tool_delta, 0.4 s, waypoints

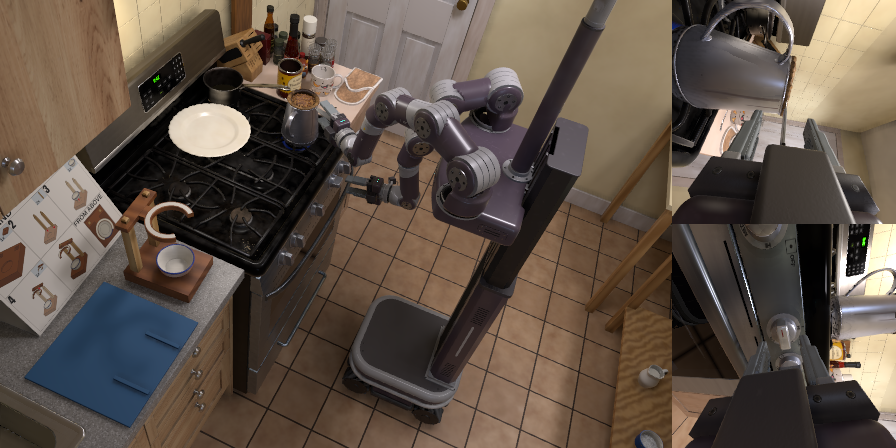R 248 1501 1471, -90 20 37, -20 -98 6, 44. L 124 1250 1549, -52 0 86, -1 -100 -1, 60. Base. Camera 2355, 10 76 65, 99 -13 0

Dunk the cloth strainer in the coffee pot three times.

R500500500 L500500501500500500460 B500500500
